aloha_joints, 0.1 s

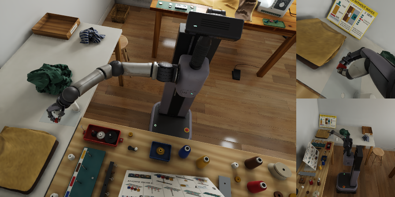R joints 119 88 75 64 -124 -72 79, 426 -684 896, 36 -2 -93, -7 -100 0, 8, tips 11 27 104, 20 48 105, 6 49 106, -8 36 47. Torso joints 610. Base. Camera 761 -202 1728, -55 -3 -83, -14 99 6
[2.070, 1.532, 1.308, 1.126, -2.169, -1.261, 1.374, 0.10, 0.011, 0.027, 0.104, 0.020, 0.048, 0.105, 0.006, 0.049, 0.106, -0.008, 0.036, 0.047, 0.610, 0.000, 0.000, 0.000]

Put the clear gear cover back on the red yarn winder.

[2.121, 1.574, 1.332, 1.401, -2.231, -1.456, 1.526, 0.00, 0.015, 0.050, 0.095, 0.018, 0.036, 0.100, 0.005, 0.038, 0.100, -0.008, 0.035, 0.047, 0.610, 0.000, 0.000, 0.000]
